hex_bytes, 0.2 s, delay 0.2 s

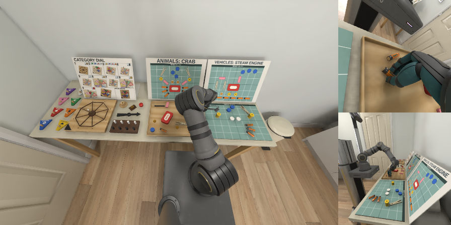R 179 683 369, 0 100 0, -70 0 -72, 11, tips 13 27 104, 18 51 105, 3 52 105. Base. Camera 700, 0 83 56, 100 0 0

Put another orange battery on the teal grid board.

8A47686F480280374EFFF8008008008007F17FD7FE7F37FA800800800
